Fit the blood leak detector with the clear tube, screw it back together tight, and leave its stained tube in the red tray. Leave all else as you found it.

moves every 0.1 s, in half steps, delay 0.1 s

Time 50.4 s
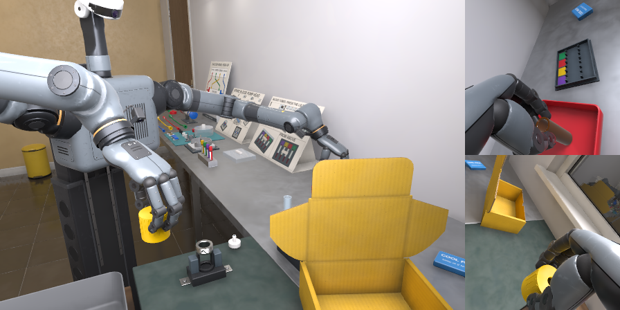C518 R468565377500600500584500446037t517520623i526571624m506577624r486568621e360498384 L586603513500600500412500548016t517471623i525437625m506439624r487444621e495554583

Ri500489498r499499500 Lt499500500i500500499m500499500r500499500
Ri500490498r499499500 Lt500501500i500499500r500498500
Ri500490498r499499500 L500498500t500502500i500498500m500498500r500497500
Ri500490498r499499500 L500478500500502500500t500502500i500498500m500497500r500497500
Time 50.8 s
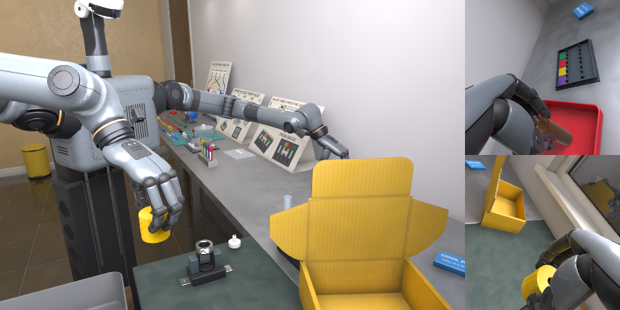C518 R468565377500600500584500446037t517520623i526571624m506577624r486568621e360498384 L586603513500600500412500548019t516473624i525436625m506438624r486442621e495554583

Ri500490498r499499499 L498456499t500505500i501494500m500493500r499493500
Ri500490498r499499499 L486442489500504500500t500510500i501489500m500488500r498483500
Ri500490498r499498499 L472440477500506500500t501510500i501489500m500487500
Ri500490498 L449458457500512500500m500491500r499488500
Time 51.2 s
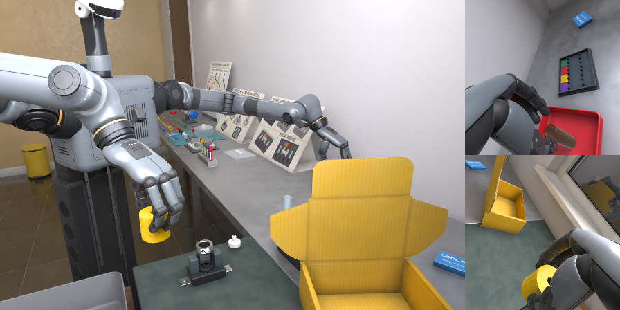C518 R468565377499600500584500446037t517520623i526571624m506577624r486568620e360498384 L584593511500600500413500550034t516479624i526428625m506429624r485431621e496551584

Ri500490498r499498500 L428484440500518500500e498484507
Ri500490498r499498500 L419496432500520500500e497494505
Ri500489498r499498500 L417500431500522500500r500499500e498506501
Ri501489498r499498500 L416500429499522502500e503510495
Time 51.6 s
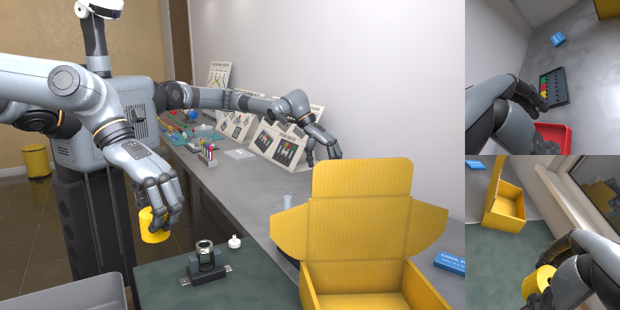C518 R468565377499600500584500446037t517520623i526571624m506577624r486568620e360498384 L568589498501600500421500561045t517484624i526423625m506423624r485423621e495548586

Ri501490498r499498500 L417500431499522502500
Ri501490498r499498500 L417500431500522500500
Ri501490498r499499500 L419500431500520500500
Ri501490498r499499500 L424504435499518502500
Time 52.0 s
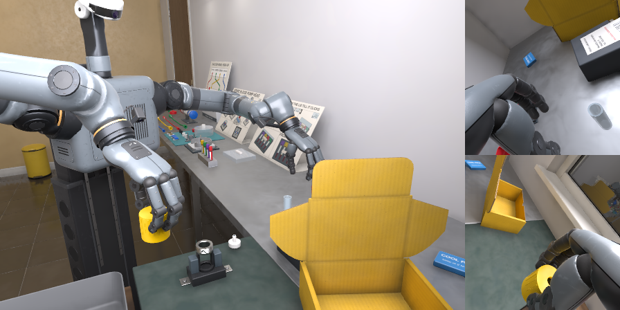C518 R468565377499600500584500446037t517520623i526571625m506577624r486568621e360498384 L550589483501600501432500573045t517485624i526423625m506422624r485423621e496550584

Ri501490498r499499500 L432510441498518501500
Ri501490498r499499500 L455524461500512500500
Ri501490498r499499500 L478532484500506500500
Ri501490498r499499500 L493524496
